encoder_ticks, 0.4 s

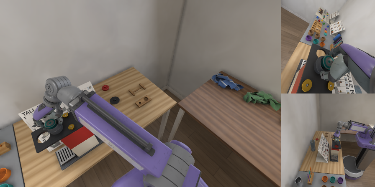R joints -24 104 5 29 -80 -50, 495 302 337, 0 0 -100, 26 97 0, 49, tips 15 15 122, 24 80 123, 6 79 123, -8 28 65, -17 31 57. Torso joints 717. Base. Camera 21 129 894, 55 -36 -75, -55 -84 0
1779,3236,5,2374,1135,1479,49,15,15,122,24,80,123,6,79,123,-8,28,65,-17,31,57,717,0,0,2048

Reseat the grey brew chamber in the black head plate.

1778,3236,5,2373,1135,1479,37,15,14,122,24,81,123,6,80,123,-8,27,65,-16,31,57,717,0,0,2048
